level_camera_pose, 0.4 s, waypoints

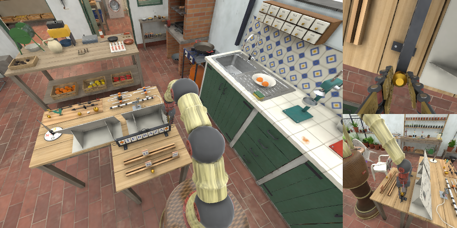R -12 945 707, 1 100 0, -66 1 75, 25. Base. Camera 1101, 0 77 64, 100 0 0
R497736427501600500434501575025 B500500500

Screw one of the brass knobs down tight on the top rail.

R497736427501600500518500598000
